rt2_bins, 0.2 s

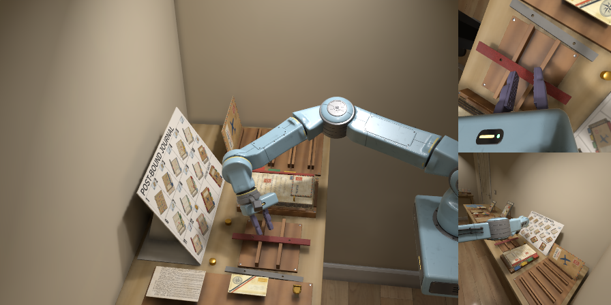R 628 106 72, -39 45 -80, 76 65 0, 27. Base. Camera 455 1249 1240, 17 -78 -61, -98 -17 -5

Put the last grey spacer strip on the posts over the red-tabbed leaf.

0 151 159 123 99 89 189 159 128 128 128
